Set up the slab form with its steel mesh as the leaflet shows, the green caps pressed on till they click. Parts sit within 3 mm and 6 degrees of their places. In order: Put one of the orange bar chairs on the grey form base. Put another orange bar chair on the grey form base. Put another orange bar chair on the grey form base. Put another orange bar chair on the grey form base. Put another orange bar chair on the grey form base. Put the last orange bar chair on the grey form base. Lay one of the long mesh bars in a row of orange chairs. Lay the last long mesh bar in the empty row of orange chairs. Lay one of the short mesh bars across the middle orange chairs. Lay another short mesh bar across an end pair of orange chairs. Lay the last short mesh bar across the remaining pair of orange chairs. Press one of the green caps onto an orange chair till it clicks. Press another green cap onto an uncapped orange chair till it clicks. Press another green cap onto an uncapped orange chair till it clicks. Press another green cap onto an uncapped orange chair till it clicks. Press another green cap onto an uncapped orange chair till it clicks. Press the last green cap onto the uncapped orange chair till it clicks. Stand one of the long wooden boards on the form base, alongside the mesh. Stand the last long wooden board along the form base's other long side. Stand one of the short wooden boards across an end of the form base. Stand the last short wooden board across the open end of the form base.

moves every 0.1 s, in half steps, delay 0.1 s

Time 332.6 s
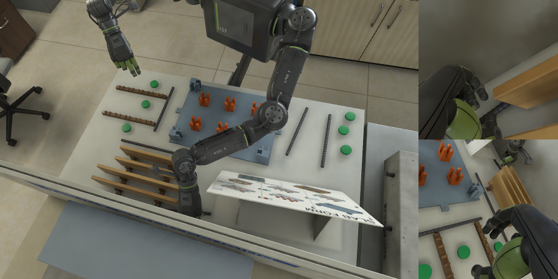C563 R409681417500600500541500409049t515515624i523579625m507578625r490540566l479539559e393655509 L466723291513599499509500600010t518471606i518435608m506456574r490460566l478461560e531672351

L504530501t499497499i500503499m500500499r500500499l501500499
L502528501t499496500i500505500m499500500r500500499l501500500
L502520501t500496500r499500500
L502512501t500497501i500504501m500500501r500500501
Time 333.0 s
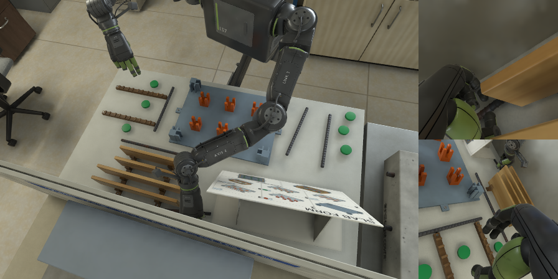C563 R409681417500600500541500409049t515515624i523579625m507578625r490540566l479539559e393655509 L466729290513599499509500600007t517469606i518437607m506457574r490460566l479461559e530675352

L502504501i500505500
Lt500498500i501505500
Lt500502499i500501499
L503502502500500500500t501495497i501506497m500500498r500500498l500500498
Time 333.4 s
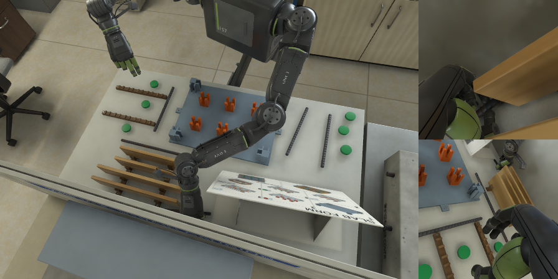C563 R409681417500600500541500409049t515515624i523579625m507578625r490540566l479539559e393655509 L466730290513599499509500600002t517466607i518441608m506457574r490460566l479461560e530675353

Lt502488493i502511493m500500497r500500497l500500497
Lt502484492i503514492m500500497
L502496501m500500497r500500497l501500497
L502492501t502485493i503515492m500500497r500500497
